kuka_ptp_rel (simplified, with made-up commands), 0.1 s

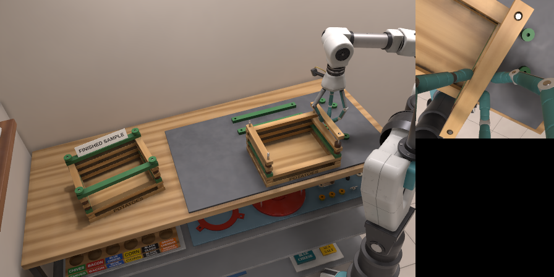R joints 93 77 -76 125 -83 100 -8, 367 -290 167, 2 1 -100, -55 -83 -2, 26, tips 0 -25 199, 12 9 199, -16 9 198. Torso joints 315. Base. Camera -151 801 1144, 55 -50 -66, -74 -67 -11

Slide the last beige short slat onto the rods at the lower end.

PTP_REL {A1 -0.87, A2 0.40, A3 -0.47, A4 0.24, A5 -0.88, A6 -1.00, A7 -0.32}
GRIP(11.7)
